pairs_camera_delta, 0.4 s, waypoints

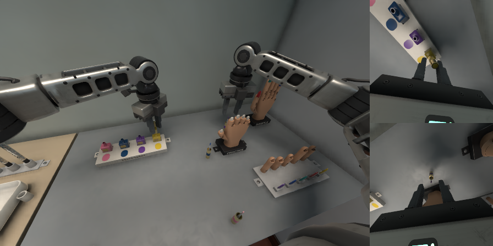R 186 -48 505, 0 76 65, 100 -4 5, 37. L -111 16 467, 0 76 65, 53 -55 64, 25. Base. Head -16 41. Camera 402, 0 -76 -65

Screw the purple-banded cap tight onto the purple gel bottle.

L: position x=+0 y=+0 z=+0 rotation rx=+0.0 ry=-40.1 rz=-34.5 | base forward=+0 left=+0 turn_left=+0.0 | head pan=+0.1 tilt=+0.0
